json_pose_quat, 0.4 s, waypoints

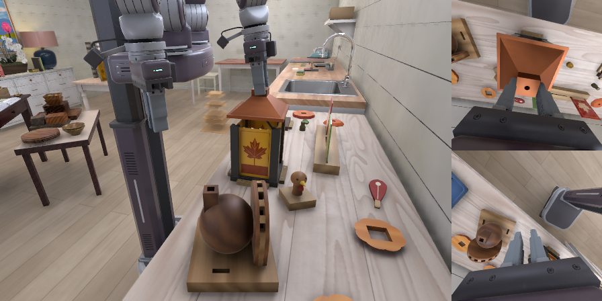R 96 -439 243, 1 0 -100, -61 80 -1, 18. L 315 -217 266, 14 -3 -99, 24 97 0, 41. Base. Camera 275 -907 406, -8 90 -43, 100 8 -3
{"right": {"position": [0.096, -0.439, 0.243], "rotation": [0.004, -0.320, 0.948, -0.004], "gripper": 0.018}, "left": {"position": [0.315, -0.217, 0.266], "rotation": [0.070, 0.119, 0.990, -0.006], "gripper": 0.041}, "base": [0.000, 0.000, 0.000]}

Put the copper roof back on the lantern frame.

{"left": {"position": [0.315, -0.216, 0.256], "rotation": [0.070, 0.120, 0.990, -0.006], "gripper": 0.031}}
